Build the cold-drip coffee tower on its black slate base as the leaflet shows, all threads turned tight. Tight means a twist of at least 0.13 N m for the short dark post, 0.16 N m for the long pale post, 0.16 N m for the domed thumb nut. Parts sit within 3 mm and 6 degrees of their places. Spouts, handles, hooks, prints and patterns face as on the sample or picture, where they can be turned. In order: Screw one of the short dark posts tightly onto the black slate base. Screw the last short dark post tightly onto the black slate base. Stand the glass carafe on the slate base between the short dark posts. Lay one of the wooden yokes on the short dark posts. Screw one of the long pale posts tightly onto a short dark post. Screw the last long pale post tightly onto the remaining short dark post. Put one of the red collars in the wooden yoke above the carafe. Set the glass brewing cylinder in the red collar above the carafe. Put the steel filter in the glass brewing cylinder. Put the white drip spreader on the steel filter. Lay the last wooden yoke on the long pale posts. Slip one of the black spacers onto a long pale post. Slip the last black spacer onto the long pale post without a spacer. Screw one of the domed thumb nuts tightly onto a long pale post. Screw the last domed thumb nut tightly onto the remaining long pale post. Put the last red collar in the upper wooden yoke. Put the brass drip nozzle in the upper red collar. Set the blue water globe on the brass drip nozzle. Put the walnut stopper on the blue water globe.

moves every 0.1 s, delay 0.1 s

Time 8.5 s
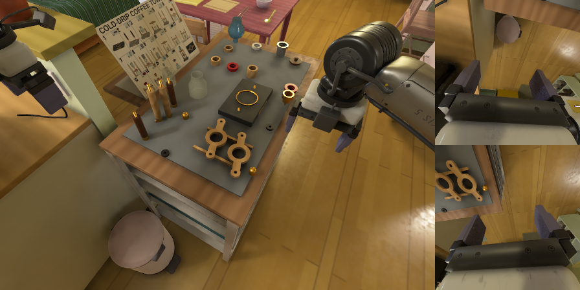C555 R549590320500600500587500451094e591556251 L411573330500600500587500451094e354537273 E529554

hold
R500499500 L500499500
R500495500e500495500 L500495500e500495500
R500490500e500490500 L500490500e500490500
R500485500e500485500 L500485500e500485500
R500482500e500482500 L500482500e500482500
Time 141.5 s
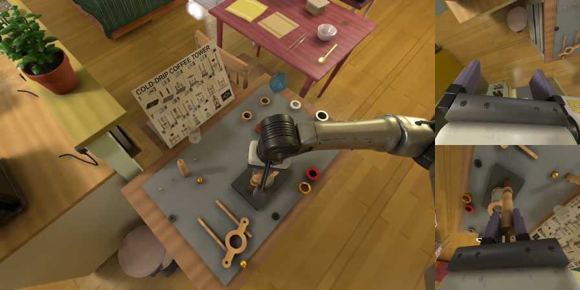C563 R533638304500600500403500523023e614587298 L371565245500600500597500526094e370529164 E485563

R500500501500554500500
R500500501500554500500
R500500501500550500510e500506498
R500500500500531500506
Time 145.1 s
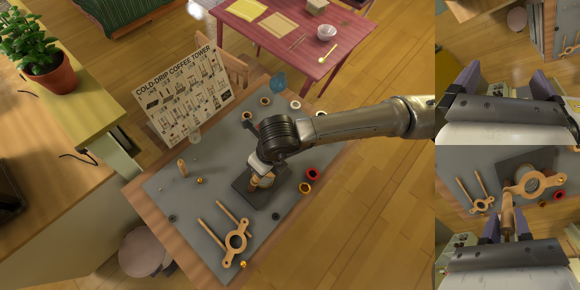C563 R533638304500600500569500573029e612571303 L371565245500600500597500526094e370529164 E485563

R500500500500450500500
R500500500500469500500
R500500500500488500500
hold
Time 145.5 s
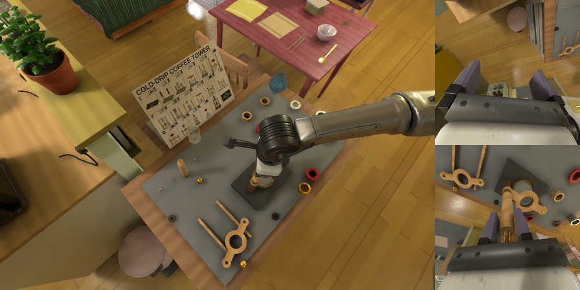C563 R533638304500600500510500600029e611569304 L371566245500600500597500526094e370529164 E485563

R500500500500500500486
hold
hold
hold
hold
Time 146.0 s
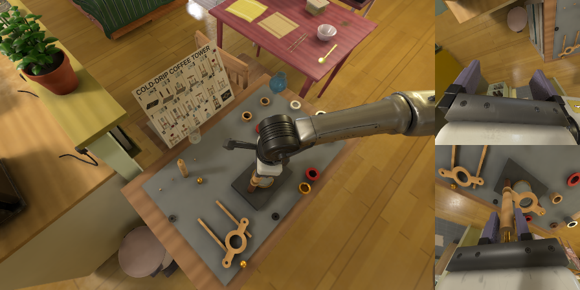C563 R533638304500600500507500600024e611569304 L371566245500600500597500526094e370529164 E485563

hold
hold
hold
R500500500500522500500
R500500500500545500500e502504499
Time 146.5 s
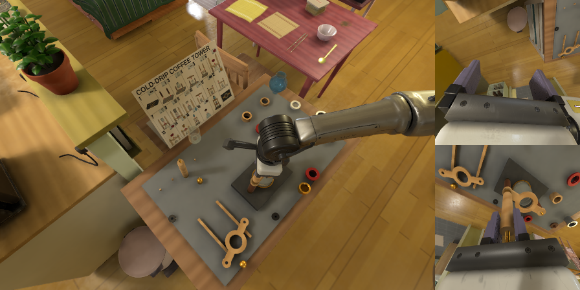C563 R533638304500600500511500599023e611569304 L371566245500600500597500526094e370529164 E485563

R500500500500554500500
R500500500500553500500
R500500500500553500500
R500500501500554500500e501504499
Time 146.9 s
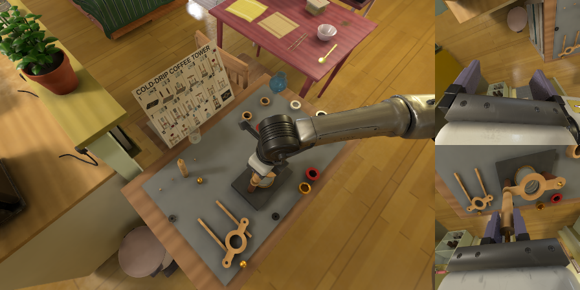C563 R533638304500600500577500563023e612571303 L371565245500600500597500526094e370529164 E485563

R500500501500554500500
R500500500500554500500
R500500500500554500500
R500500500500554500500
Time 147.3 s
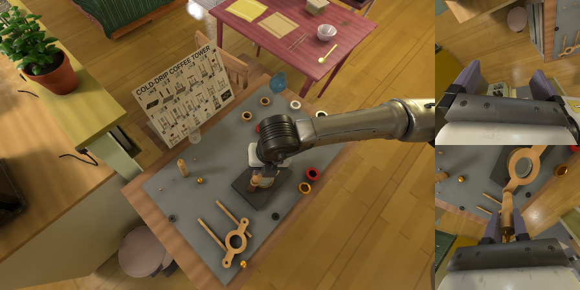C563 R533638304500600500599500489023e613574302 L371566245500600500597500526094e370529164 E485563

R500500500500553500500e501504499
R500500500500553500500
R500500500500554500500
R500500500500554500500
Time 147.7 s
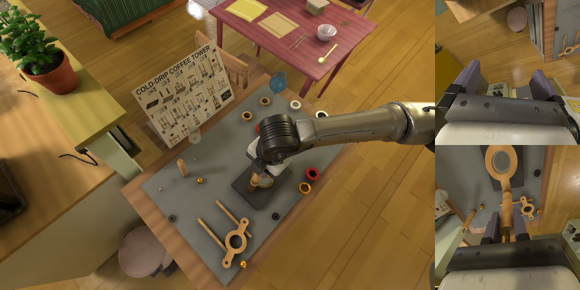C563 R533638304500600500562500422023e613576302 L371565245500600500597500526094e370529164 E485563

R500500501500553500500
R500500500500554500500e502506498
R500500500500554500500
R500500500500554500500
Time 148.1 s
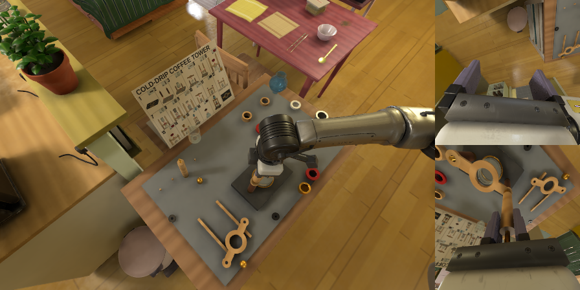C563 R533638304500600500488500401023e614580301 L371565245500600500597500526094e370529164 E485563

R500500500500554500500e501505498
R500500501500554500500
R500500501500554500500
R500500500500553500500
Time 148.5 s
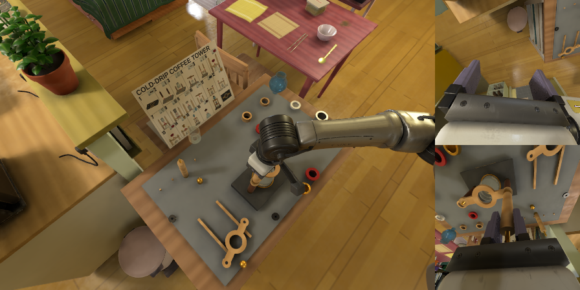C563 R533638304500600500420500439023e614583300 L371566245500600500597500526094e370529164 E485563

R500500500500553500500
R500500500500554500500e500504499
R500500500500554500500
R500500500500554500500
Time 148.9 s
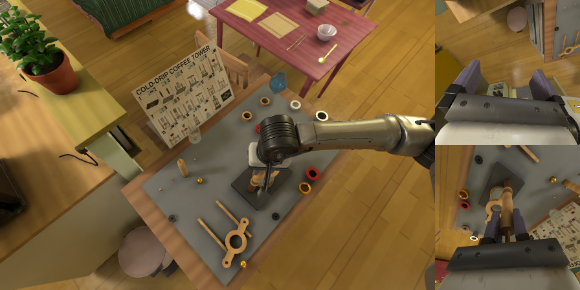C563 R533638304500600500401500514023e614586299 L371565245500600500597500526094e370529164 E485563

R500500500500554500500
R500500501500554500500
R500500501500553500500
R500500500500550500510e499505498
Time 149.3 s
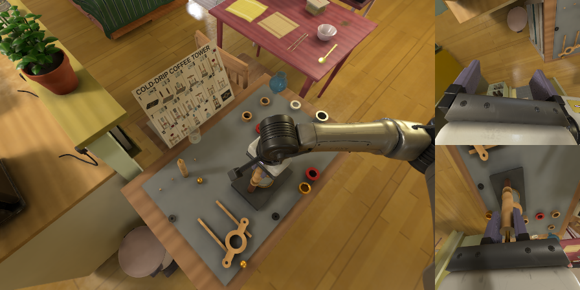C563 R533638304500600500441500580023e614590297 L371565245500600500597500526094e370529164 E485563

R500500500500532500506
R500500500500512500500
hold
hold
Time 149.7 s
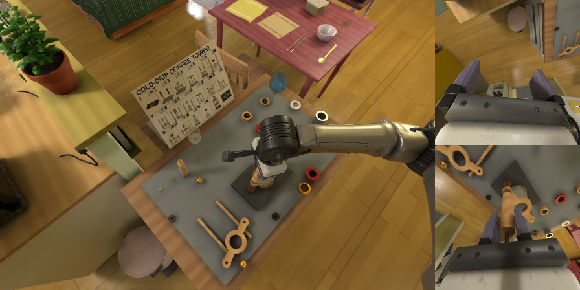C563 R533638304500600500475500597031e614592297 L371566245500600500597500526094e370529164 E485563

R500500500
R500500500500496500500
R500500500500478500500
R500500500500458500500
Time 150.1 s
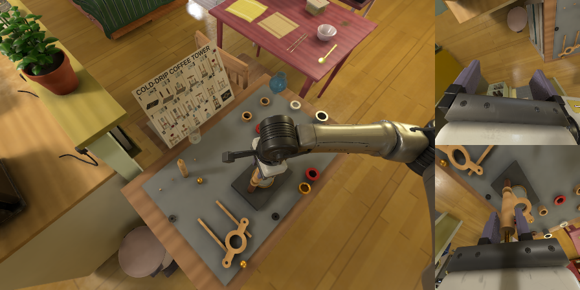C563 R533638304500600500469500595029e614591297 L371566245500600500597500526094e370529164 E485563

R500500500500449500500
R500500500500447500500
R500500500500446500500e500490504
R500500500500446500500
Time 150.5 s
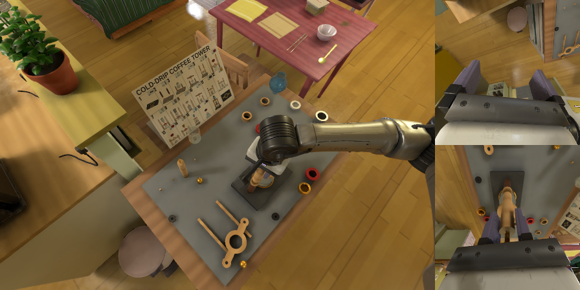C563 R533638304500600500413500549029e614589298 L371566245500600500597500526094e370529164 E485563

R500499500500447500500
R500500500500447500500
R500500500500447500500e500490503
R500500500500446500500
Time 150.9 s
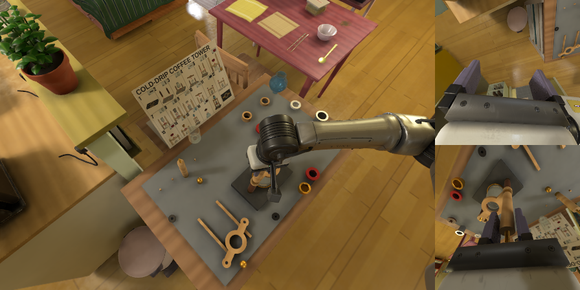C563 R533638304500600500404500473029e614585299 L371565245500600500597500526094e370529164 E485563

R500500500500446500500
R500500500500447500500
R500499500500447500500
R500500500500446500500e498490503
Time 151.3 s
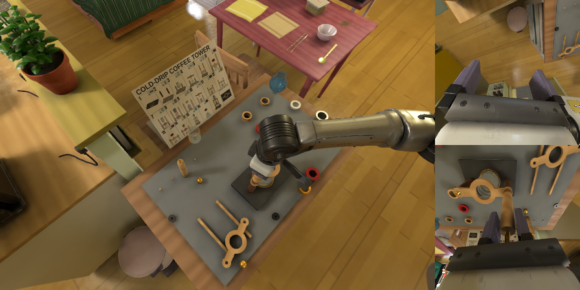C563 R533638304500600500452500412029e614582300 L371565245500600500597500526094e370529164 E485563

R500501500500446500500
R500500501500447500500
R500500500500447500500
R500499500500447500500
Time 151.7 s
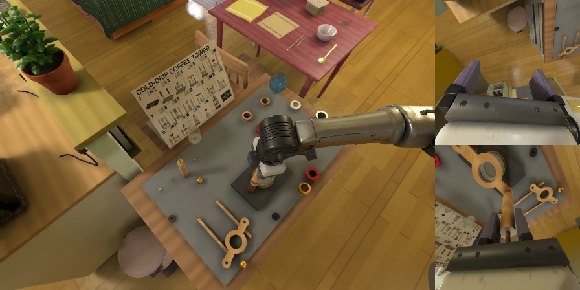C563 R533638304500600500528500404029e613579301 L371565245500600500597500526094e370529164 E485563

R500500500500446500500e499492502
R500500500499446500500
R500500500500447500500
R500500500500447500500
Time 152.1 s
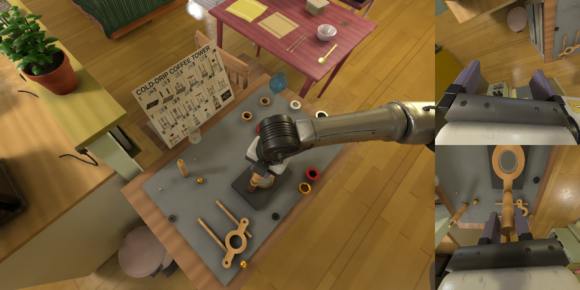C563 R533638304500600500588500453029e613576302 L371566245500600500597500526094e370529164 E485563

R500500500500446500500e497490503
R500500500500446500500
R500500500500447500500
R500500500500447500500
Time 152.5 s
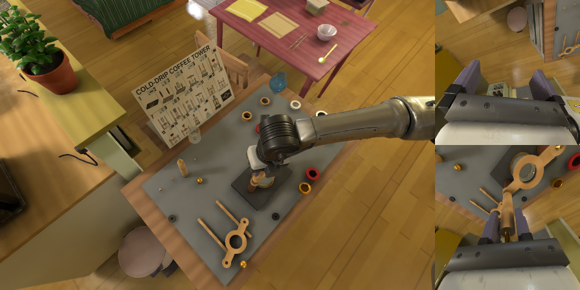C563 R533638304500600500596500530029e612572303 L371565245500600500597500526094e370529164 E485563

R500499500500446500500
R500500500500450500500
R500500500500469500500
R500500500500488500500
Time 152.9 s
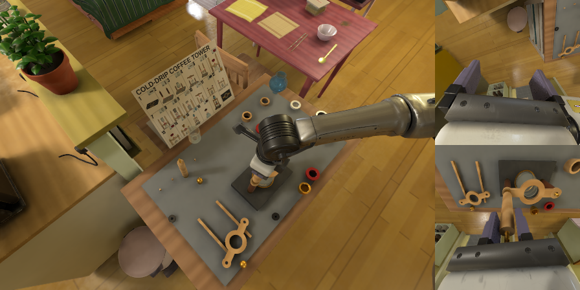C563 R533638304500600500551500586029e612571303 L371565245500600500597500526094e370529164 E485563

Re498496501
R500500500500500500486
hold
hold
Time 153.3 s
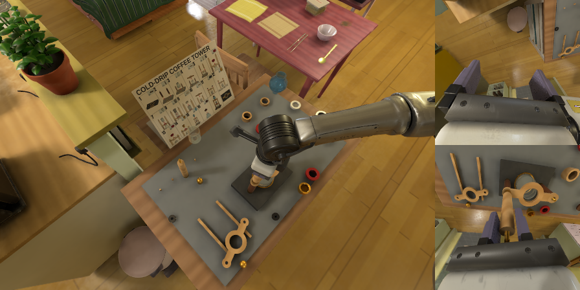C563 R533638304500600500547500588029e612570303 L371565245500600500597500526094e370529164 E485563

hold
hold
hold
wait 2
R500500500500523500500
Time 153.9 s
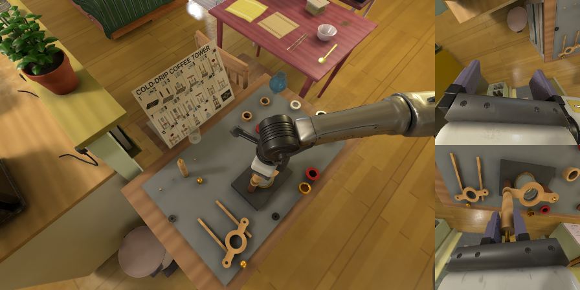C563 R533638304500600500547500588023e612570303 L371565245500600500597500526094e370529164 E485563

R500500500500547500500
R500500500500556500500
R500500500500556500500e501505499
R500500500500556500500
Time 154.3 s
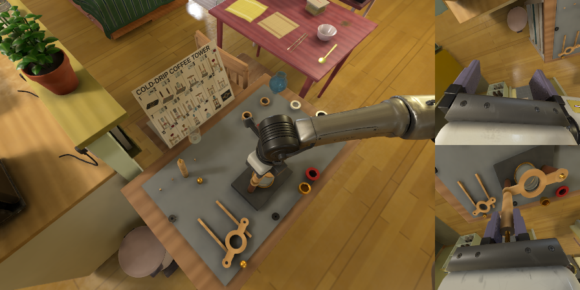C563 R533638304500600500586500551023e612572303 L371565245500600500597500526094e370529164 E485563

R500500500500557500500
R500500500500556500500
R500500500500556500500
R500500500500557500500e501504499
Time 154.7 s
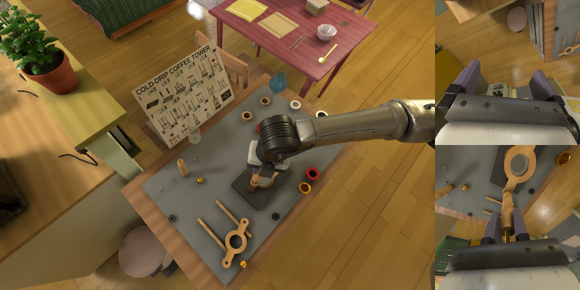C563 R533638304500600500596500471023e613575302 L371565245500600500597500526094e370529164 E485563

R500500500500557500500
R500500500500556500500
R500500500500556500500
R500500500500556500500
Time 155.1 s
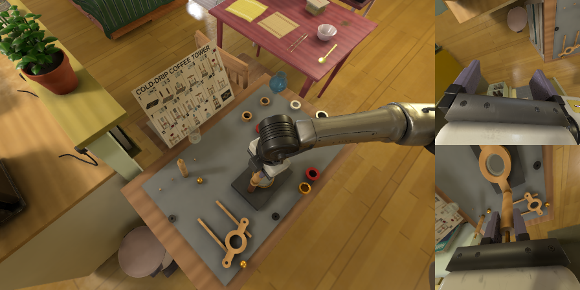C563 R533638304500600500543500410023e613578301 L371565245500600500597500526094e370529164 E485563

R500500500500557500500e501506498
R500500500500557500500
R500500501500556500500
R500500501500556500500
